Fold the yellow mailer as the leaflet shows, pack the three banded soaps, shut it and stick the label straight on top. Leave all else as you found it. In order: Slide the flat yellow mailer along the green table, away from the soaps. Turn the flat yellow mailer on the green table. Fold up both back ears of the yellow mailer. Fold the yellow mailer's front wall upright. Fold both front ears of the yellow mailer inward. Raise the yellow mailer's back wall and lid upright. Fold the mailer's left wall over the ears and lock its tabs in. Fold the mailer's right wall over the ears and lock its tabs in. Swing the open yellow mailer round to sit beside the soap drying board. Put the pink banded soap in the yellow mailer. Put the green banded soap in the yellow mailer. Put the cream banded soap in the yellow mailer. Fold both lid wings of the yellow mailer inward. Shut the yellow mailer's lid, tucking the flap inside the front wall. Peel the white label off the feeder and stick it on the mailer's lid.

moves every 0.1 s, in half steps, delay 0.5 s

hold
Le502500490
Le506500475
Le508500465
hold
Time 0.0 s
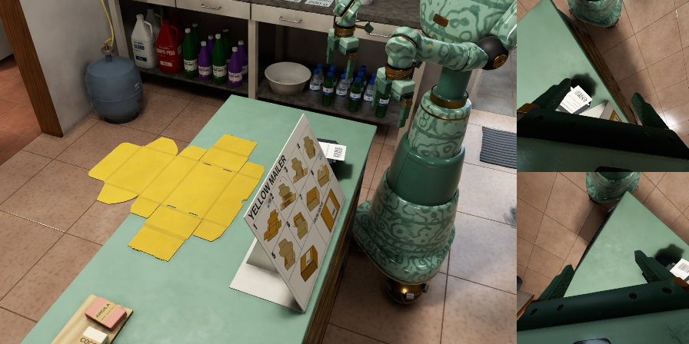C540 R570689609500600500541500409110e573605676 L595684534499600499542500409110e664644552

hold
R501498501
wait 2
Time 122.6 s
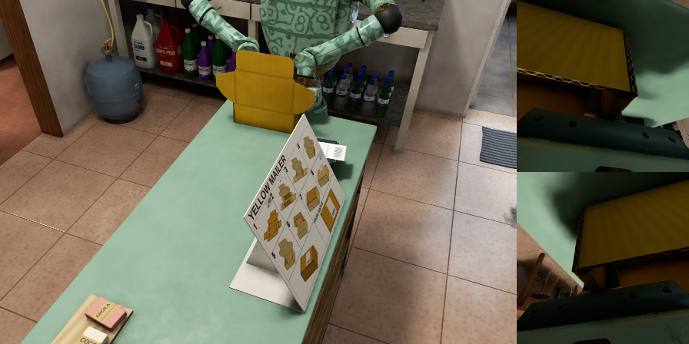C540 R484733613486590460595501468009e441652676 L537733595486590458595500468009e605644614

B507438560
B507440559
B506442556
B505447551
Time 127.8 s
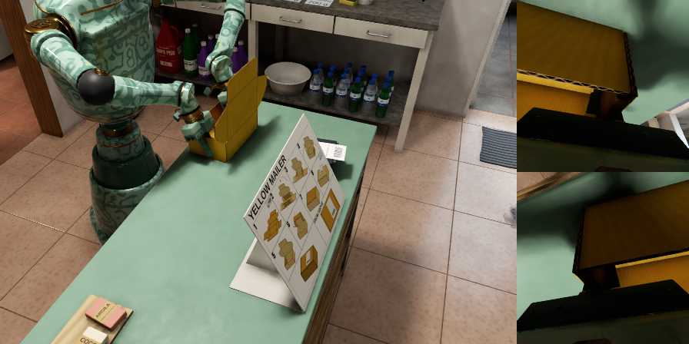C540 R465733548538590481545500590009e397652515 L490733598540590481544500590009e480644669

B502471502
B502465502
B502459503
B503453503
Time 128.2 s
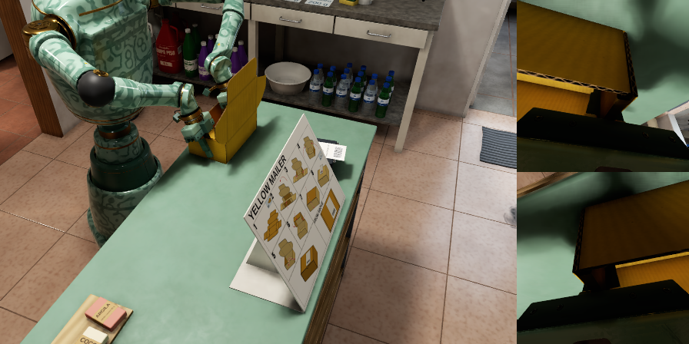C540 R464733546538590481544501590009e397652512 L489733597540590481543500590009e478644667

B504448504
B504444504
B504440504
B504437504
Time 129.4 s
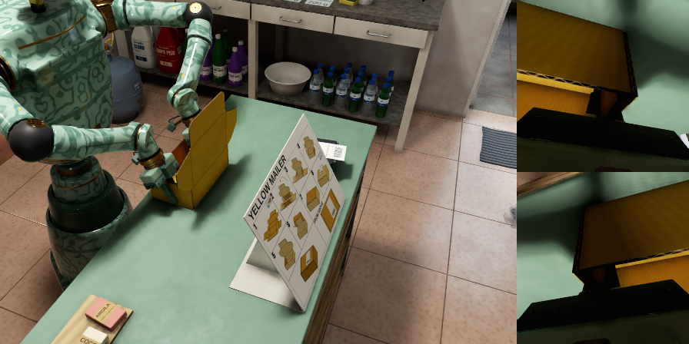C540 R442733491539590482541500591009e377652457 L465733542540590482540500591009e453644615

B504446504
B503450503
B503455503
B503461503
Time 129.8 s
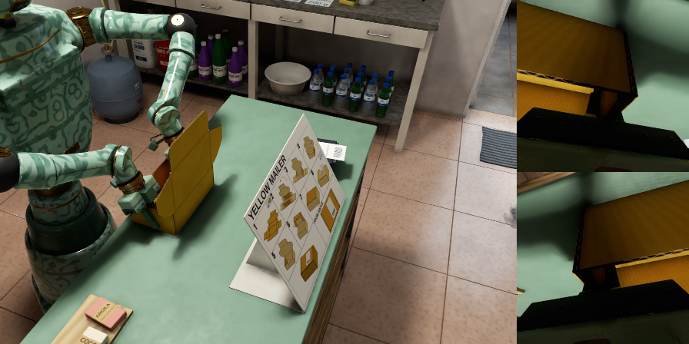C540 R433733466539590483540500592009e368652432 L455733518541590483539500592009e443644590

B502468502
B501475501
B501481501
B501488501
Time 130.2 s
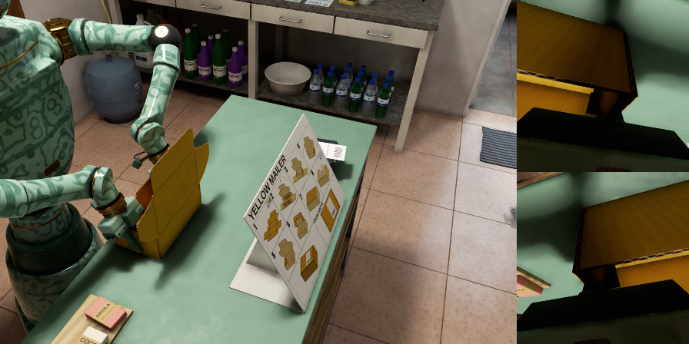C540 R426733446539590483539500592009e361652410 L447733498541590483538500592009e434644570

hold
hold
hold
hold
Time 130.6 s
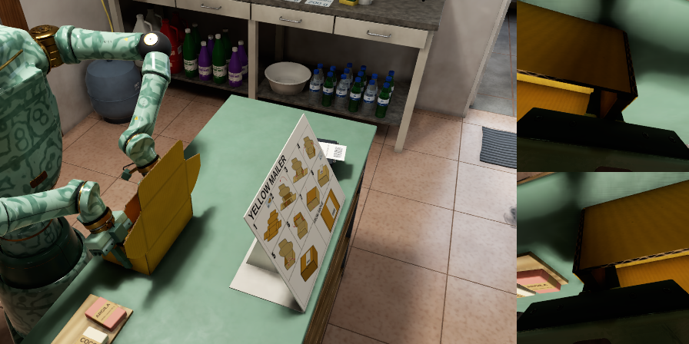C540 R422733435540590483538500592009e357652398 L443733487541590484538500593009e428644557

R500500500500500500515 L500500500500500500515
hold
L500500500
hold
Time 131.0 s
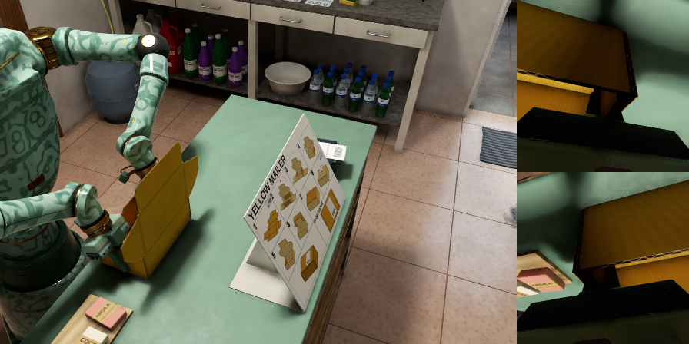C540 R421733433539590483538501592009e356652395 L442733485541590483538500593009e427644554

hold
hold
hold
hold
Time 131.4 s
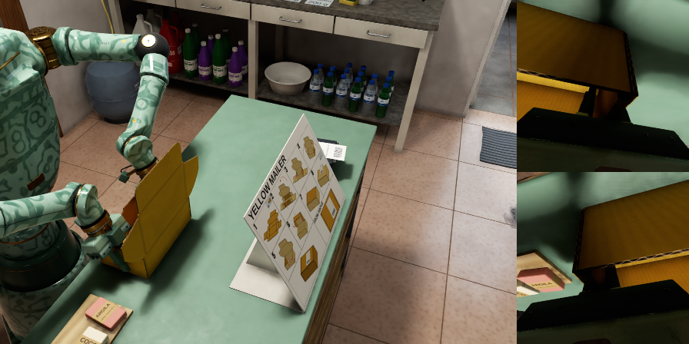C540 R421733433539590483538501592009e356652395 L442733485540590484538500593024e427644554

R500500500500500500506 L500498500500500500506
R494474500503500506500 L496472501503500506500
R487432498507500516511 L489430502507500516506
R482400495509500521500 L484400504509500524500
R480394497511500526506 L480392505512500527500
R485420490506490521500 L487404510509510521500
R492460480502474514507 L497420517505526514500
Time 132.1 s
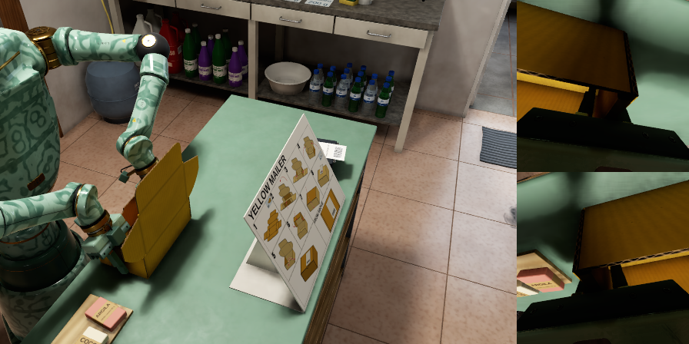C540 R421733433539590483538501593025e356652395 L442733485540590484537500593031e427644554

R497490473498464510500 L504434524503536509500
R498500472497462508506 L503438527501538507500
R498500469497462508500 L503438527501538507500
R498498469498462507507 L506436527501540507497
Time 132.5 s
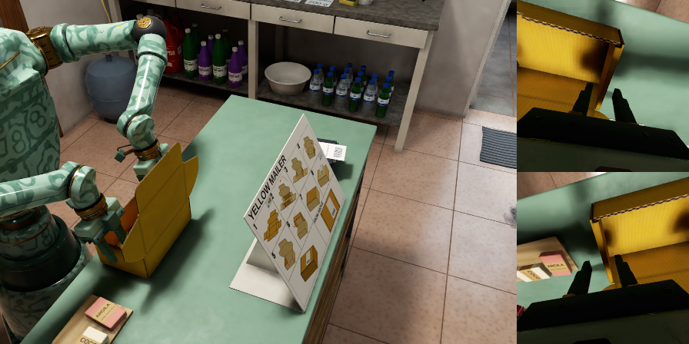C540 R418716433527596489538500593042e353639392 L439715486527596489537500593037e426632557

R498498469497462506500 L508438526501540507500
R498498469497460506507 L509442524501538507500
R497498470498460507500 L512454516501538504500
R498500469497462508506 L517468506499538501500
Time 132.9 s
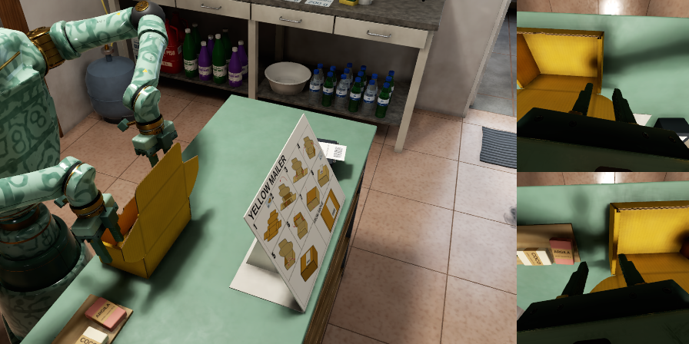C540 R417711428520598494516502599055e350639389 L439700490517598487557501582037e425626567

R498500469496462507500 L520480501499538499500
R498498469497462506507 L520488498499538499500
R497498467497462506500 L520492495499538499500
R495498469498462507506 L521494494497538497500
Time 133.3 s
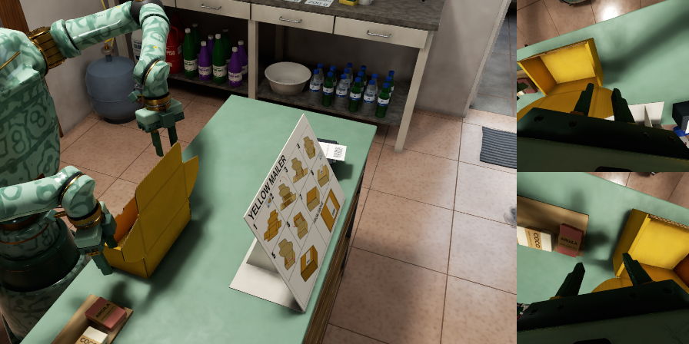C540 R417711421517599498487504599069e347641387 L441687496507598484578505562034e423624575

R498498469498462507500 L523496492496538496500
R498498469497462506507 L526498492496538496500
R498500472496460507500 L524498491497538497500
R497502473496460507507 L524496491497538497500
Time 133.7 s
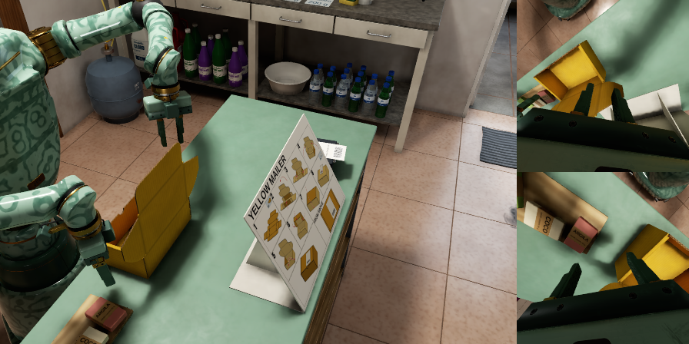C540 R416711414512599500459504591082e345643385 L445683496502598481592505538034e423626576

R498502477497462506500 L524496491497538497500
R496504479497464506500 L524498491497538497500
R498526480497472506500 L524496491496538496500
R499556482 L526498492496538496500
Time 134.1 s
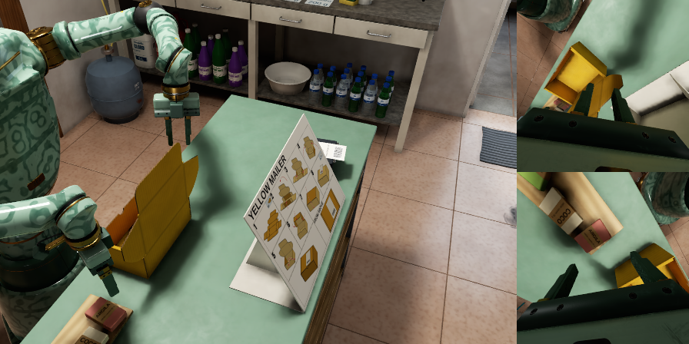C540 R416710408506600502435503576095e344645385 L450682495498598479599504510034e425630574

R499554484 L519498493497528497500
R499526493 L507498496499514499500
hold
hold
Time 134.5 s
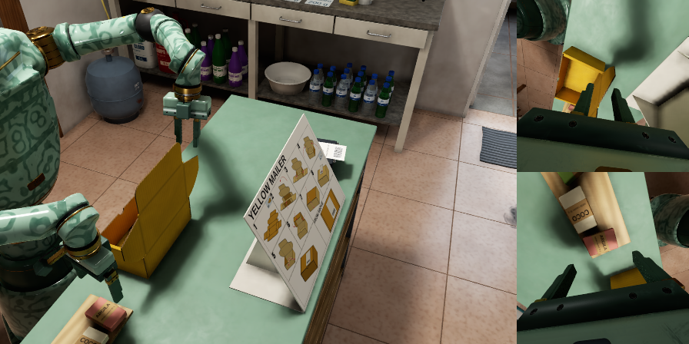C540 R415711402501600500416501555102e345647385 L455681493493597478598502481034e426633569

hold
R500500500
hold
hold
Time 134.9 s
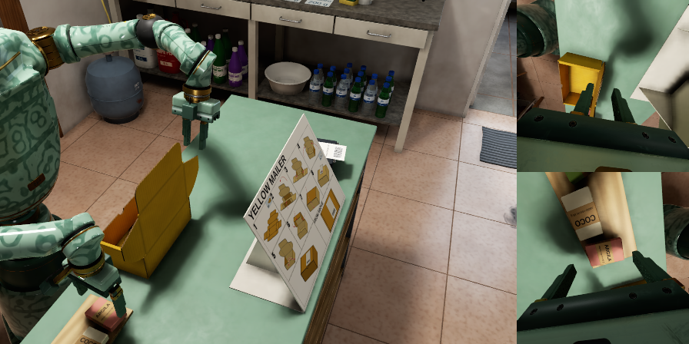C540 R415720399500600500413500550102e345652386 L460681491490597478592500462034e427636564

hold
R497498500 L499498501
hold
R499498499
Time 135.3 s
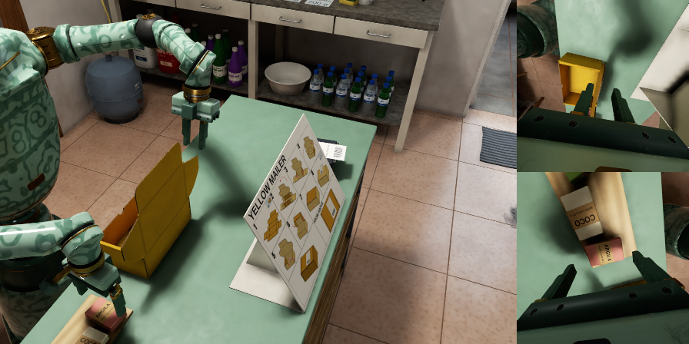C540 R415720399500600500413500550102e345652386 L459681491491597478592500462034e427635565

hold
hold
R496530501e501508501
R493560504 Le500492497
R493568504
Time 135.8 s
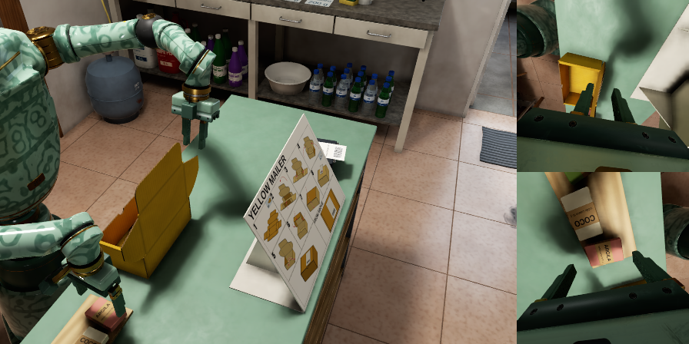C540 R415720399500600500413500550102e345652386 L459680491491597478592500462034e427635565

R496556501
R499532501
R500510500
hold
R499498499500498500464
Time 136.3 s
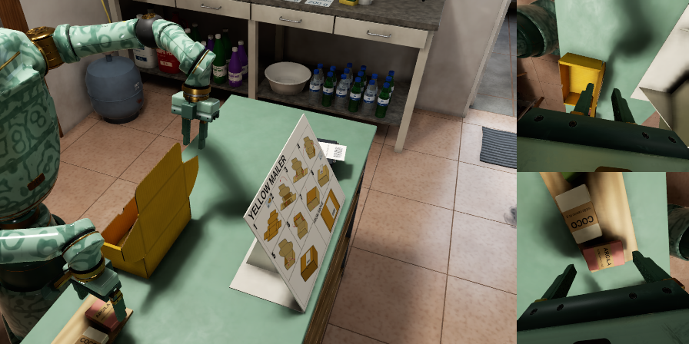C540 R414726400500600500413500550102e346654386 L459681491491597478592500462034e427635565

hold
R499500501
hold
hold
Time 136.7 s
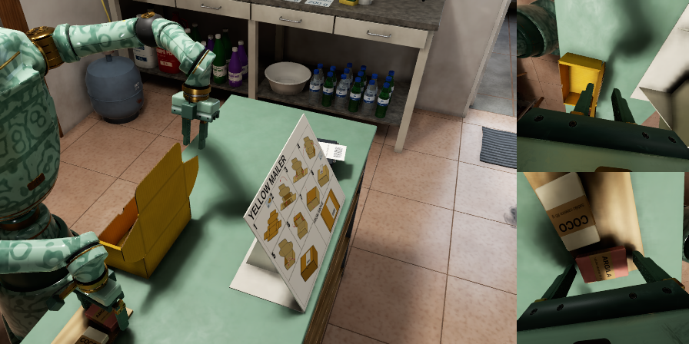C540 R414734400500600500413500550102e346659387 L459681491491597478592500462034e426634565

hold
R500454500
R500410500
R498390504
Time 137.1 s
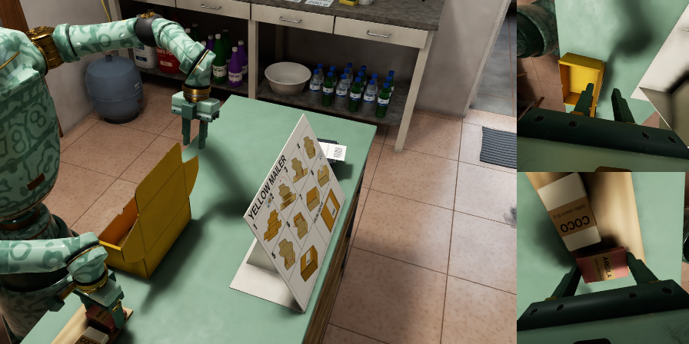C540 R414734400500600500413500549079e346659387 L459680491491597478592500462034e426634565

R500398514
R506426541
R512458571500496500500
R514482594500494500500
R515492607500494500500
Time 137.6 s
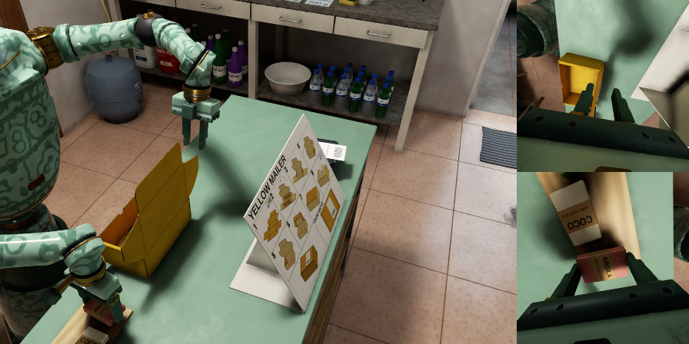C540 R414725399500600500413500549079e345654386 L459681491491597478592500462034e427634565

R515496609500494500500e548488542
R515498609503494500500e551490548 L499498501
R515498609503496500500
R517496608501496499500
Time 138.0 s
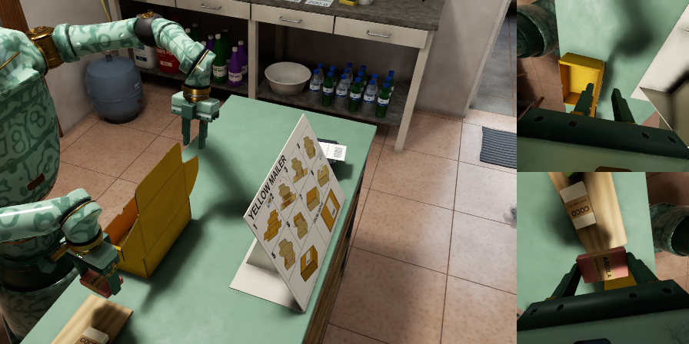C540 R415710408500600500412500548079e347646387 L459681491491597478592500462034e426634565

R515496609500494500500
R514498608500494500500
R515498607501494499500
R518502604501494499500
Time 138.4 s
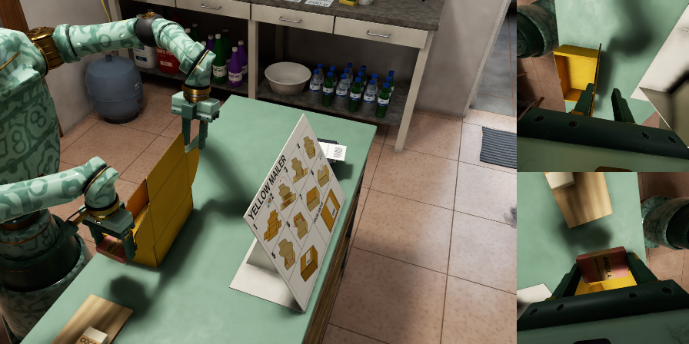C540 R419710430500600500410500544079e357644395 L459681491491597478592500462034e427635565

R524520587
R529540569
R528564542
R522578520500498497500
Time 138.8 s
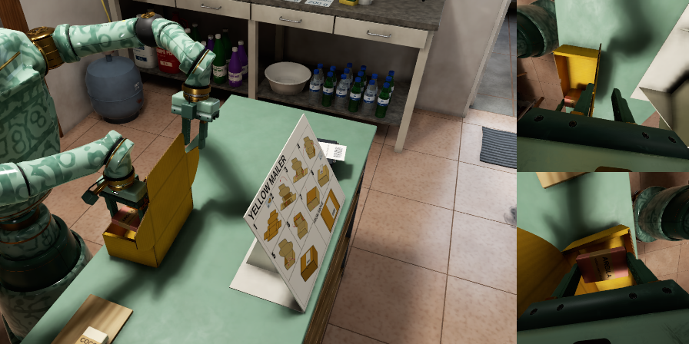C540 R423709453499600500409500541079e367643409 L459680491491597478592500462034e427634565

R513586505
R504584499
R500564497
R500538497
